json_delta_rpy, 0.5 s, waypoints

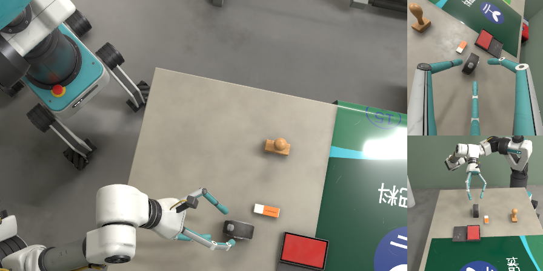R 766 6 97, 59 40 -70, 56 -83 0, 71, tips 0 -42 199, 36 21 199, -36 21 199. Camera 729 -25 1292, -12 13 -98, 69 72 1

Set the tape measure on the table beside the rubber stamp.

{"arm": {"position": {"x": 25.6, "y": 18.9, "z": -48.3}, "rotation": {"roll": 0.2, "pitch": 0.3, "yaw": 0.1}, "grip": 0.36, "thumb": {"thumb_x": 0.0, "thumb_y": 5.0, "thumb_z": 0.0}, "index": {"index_x": -4.6, "index_y": -2.6, "index_z": -0.2}, "middle": {"middle_x": 5.0, "middle_y": -2.7, "middle_z": -0.2}}}
